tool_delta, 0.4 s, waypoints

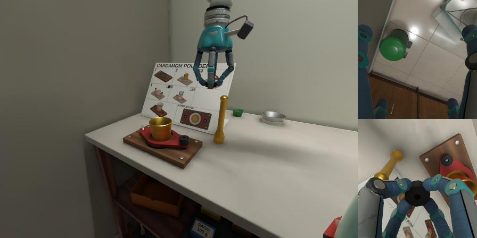R 90 47 381, 0 100 -1, -95 1 31, 26, tips 0 -19 123, 18 0 123, 0 20 123, -20 0 123. L -422 -56 -86, 0 100 0, 77 0 64, 126, tips 0 73 123, 73 0 123, 0 -73 123, -73 0 123. Base. Head -40 23. Camera 263, 0 39 92, 100 0 0

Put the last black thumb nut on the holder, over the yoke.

R510612494500500436485t500516491i476500486m500476487r524500487 L500500500
